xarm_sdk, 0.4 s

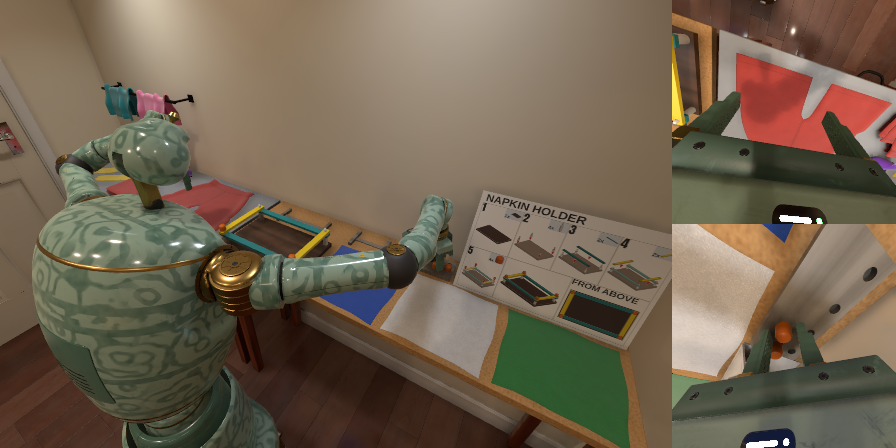R 622 -553 35, 14 -15 -98, 75 67 1, 33. L 432 355 190, 0 0 -100, 0 100 0, 110. Base. Camera -167 -610 687, 73 39 -57, 47 -88 0
right.set_servo_cartesian([621.5, -552.5, 35.4, 179.6, 11.9, 131.7])
right.set_gripper_position(257)
left.set_servo_cartesian([432.4, 355.3, 189.6, -180.0, 0.0, -179.9])
left.set_gripper_position(850)
base.move(0.0, 0.0, 0.0)

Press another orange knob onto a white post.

right.set_servo_cartesian([622.2, -553.5, 30.9, 179.5, 12.2, 131.6])
left.set_servo_cartesian([432.2, 355.4, 189.7, -180.0, 0.0, -179.9])
